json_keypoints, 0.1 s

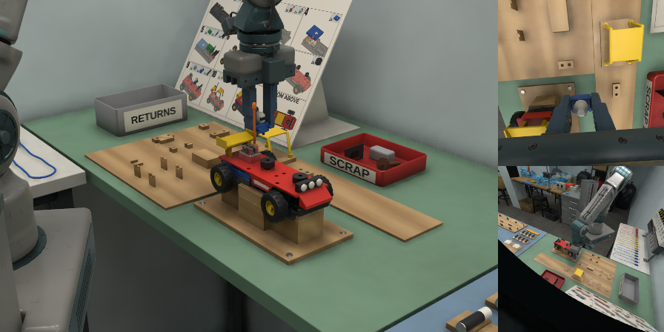R 305 -394 104, 0 0 -100, 52 -86 0, 27. Base. Camera -752 -260 476, 92 -10 -39, -11 -99 -1
{"arm": {"points": [304.5, -394.9, 223.8, 292.7, -374.4, 103.8, 317.1, -414.6, 103.7]}, "base": [0.0, 0.0, 0.000]}

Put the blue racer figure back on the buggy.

{"arm": {"points": [263.5, -436.3, 246.7, 258.4, -427.1, 126.7, 268.8, -444.2, 126.6]}, "base": [0.0, -0.2, 0.000]}
